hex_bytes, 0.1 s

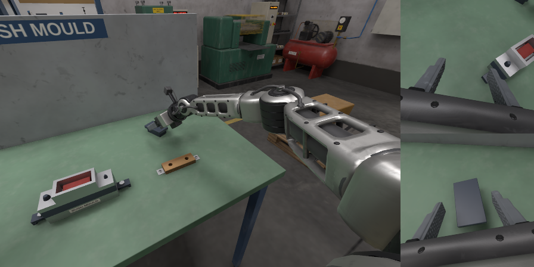R -170 381 608, -65 61 46, 57 0 82, 78. L -490 314 217, 18 64 75, 97 0 -23, 70. Base. Camera 1317, 0 58 81, 100 0 0

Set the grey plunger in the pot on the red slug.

7E68008668008008004B38008008008008008005D6800800800
